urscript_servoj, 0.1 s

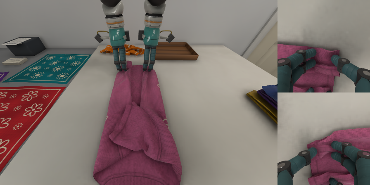R joints 91 11 -101 27 -63 70 29, 583 -35 822, -4 8 -100, -100 -1 4, 26, tips 0 -22 145, 12 22 146, -12 22 146. L joints 93 17 -112 35 -54 65 29, 588 70 820, -2 -6 -100, 100 -1 -2, 28, tips 0 23 145, 12 -22 146, -12 -23 146. Torso joints 488. Base. Head 0 45. Camera 188 0 1048, 71 0 -71, 0 -100 0
servoj([1.5798, 0.1934, -1.7679, 0.4737, -1.1008, 1.2298, 0.5075]) # right
rq_move(201) # right
set_thumb([0.000, -0.022, 0.145]) # right
set_index([0.012, 0.022, 0.146]) # right
set_middle([-0.012, 0.022, 0.146]) # right
servoj([1.6244, 0.2896, -1.9521, 0.6128, -0.9507, 1.1318, 0.4975]) # left
rq_move(198) # left
set_thumb([0.000, 0.023, 0.145]) # left
set_index([0.012, -0.022, 0.146]) # left
set_middle([-0.012, -0.023, 0.146]) # left
set_torso([0.488])
set_base([0.000, 0.000, 0.0000])
set_head([0.0016, 0.7868])

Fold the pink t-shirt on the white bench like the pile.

servoj([1.5785, 0.1863, -1.7667, 0.4584, -1.0989, 1.2372, 0.4984]) # right
rq_move(199) # right
set_thumb([0.000, -0.021, 0.145]) # right
set_index([0.012, 0.021, 0.146]) # right
set_middle([-0.012, 0.021, 0.146]) # right
servoj([1.6247, 0.2882, -1.9524, 0.6095, -0.9518, 1.1310, 0.4965]) # left
rq_move(201) # left
set_thumb([0.000, 0.021, 0.145]) # left
set_index([0.012, -0.021, 0.146]) # left
set_middle([-0.012, -0.021, 0.147]) # left
set_torso([0.487])
set_head([0.0016, 0.7851])
